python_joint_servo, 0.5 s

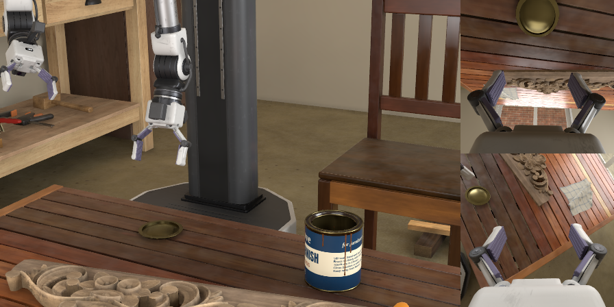R joints 106 -8 103 137 -53 -20, 603 -72 307, 53 60 -60, 85 -42 33, 96. L joints 95 -6 101 10 30 4, 541 223 165, 41 5 -91, -12 99 0, 96. Torso joints 613. Camera 1844 1156 708, -82 -47 -31, -49 87 -2
right.servo_j([1.858, -0.139, 1.805, 2.389, -0.916, -0.353])
right.gripper.move(0.096)
left.servo_j([1.664, -0.104, 1.754, 0.169, 0.520, 0.063])
left.gripper.move(0.096)
torso.move(0.613)

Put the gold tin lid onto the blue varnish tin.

right.servo_j([1.851, -0.139, 1.802, 2.391, -0.918, -0.355])
left.servo_j([1.659, -0.104, 1.751, 0.169, 0.521, 0.063])
torso.move(0.566)
